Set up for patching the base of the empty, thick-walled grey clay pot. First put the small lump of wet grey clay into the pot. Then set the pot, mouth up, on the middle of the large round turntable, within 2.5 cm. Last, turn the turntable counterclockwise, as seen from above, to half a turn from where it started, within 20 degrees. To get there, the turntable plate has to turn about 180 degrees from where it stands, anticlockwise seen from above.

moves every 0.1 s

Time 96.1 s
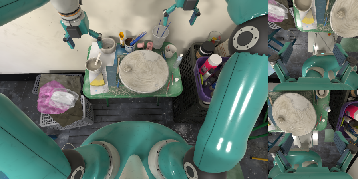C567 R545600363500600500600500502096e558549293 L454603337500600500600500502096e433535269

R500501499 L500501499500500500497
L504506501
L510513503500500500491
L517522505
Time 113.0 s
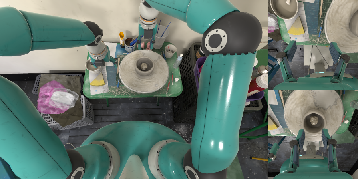C567 R511626356500600500600500502040e544551295 L464635336500599514600500501082e435538275

R460531491 L456490484495500500500
R460532491501500501480 L459491485495500500509
R463535492 L469493489496500501500
R467537492500500501485 L480495492
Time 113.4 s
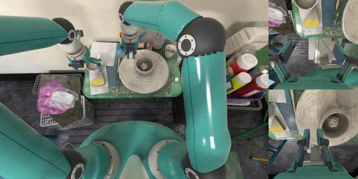C567 R496638353500600500600500502017e533557298 L448631330501600508600499502096e427536267

R477541495 L490498496499500501500
R488543497500500500490
R497537499
R499527500 L500501500
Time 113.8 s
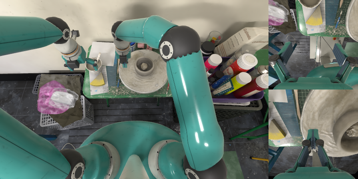C568 R487658351501600499600499501000e527565303 L444630329500600507600500501096e426535266

R500518500
R501513499
R500508499
R500504499
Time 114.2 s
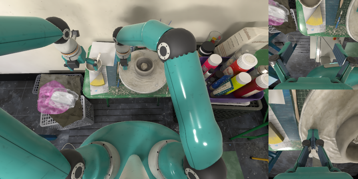C567 R487663351500600500600500502000e526568304 L444630329500600507600500501096e426535266

hold
hold
R500504492
R501504484
R505504472500500500500
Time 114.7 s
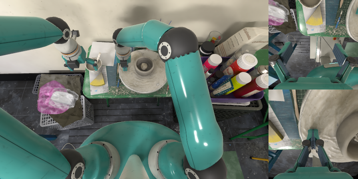C567 R487663348500600500600500502000e527566303 L444630329500600507600500501096e426535266

R510504464
R519504459
R527504458
R536504463
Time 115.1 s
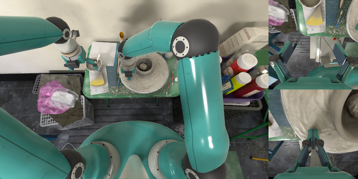C567 R493663335500600501600500502000e533555297 L444630329500600507600500501096e426535266

R542504470
R547504480
R551504489
R552504501
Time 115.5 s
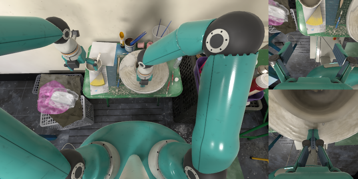C567 R514663324499600501600501502000e547549293 L444630329500600507600500501096e426535266

R550504511
R545504522
R541504530
R533504538
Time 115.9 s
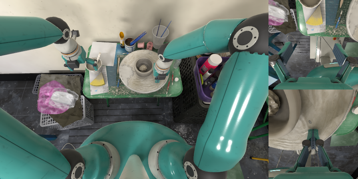C567 R534663333499600500600501502000e560551294 L444630329500600507600500501096e426535266

R525504542
R515504541
R508504535
R503504525
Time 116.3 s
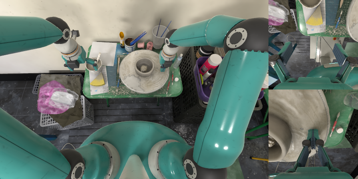C567 R541663350500600500600500502000e562558300 L444630329500600507600500501096e426535266

R501504515
R500504506
hold
R501504500
hold
